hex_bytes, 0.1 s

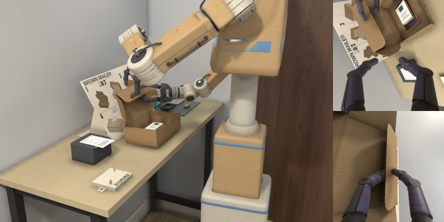R -125 479 1606, -97 -7 -21, 8 -100 -3, 2, tips 0 -4 145, 0 14 148. L -150 403 1406, -29 79 54, 42 61 -67, 48, tips 0 33 146, 0 -32 147. Base. Camera 666, 0 33 94, 100 0 0

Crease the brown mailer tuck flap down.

85C8647838477FD832F418007E98018008258028068007FE8008008009EA800800800800800800800800800
